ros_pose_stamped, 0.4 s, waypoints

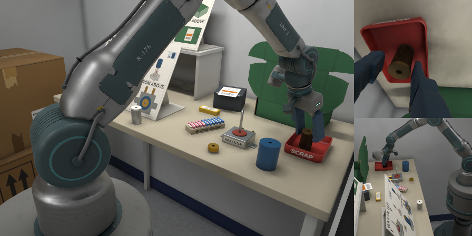R 661 -274 58, 32 -15 -94, 43 90 0, 50. Camera -201 -416 432, 74 54 -41, 60 -80 3
pose: {position: {x: 0.6612, y: -0.2740, z: 0.0580}, orientation: {x: 0.215, y: 0.960, z: -0.040, w: 0.174}}
gripper: {position: 0.0503}

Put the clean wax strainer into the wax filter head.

pose: {position: {x: 0.6170, y: -0.2322, z: 0.1180}, orientation: {x: 0.215, y: 0.960, z: -0.041, w: 0.174}}
gripper: {position: 0.0561}
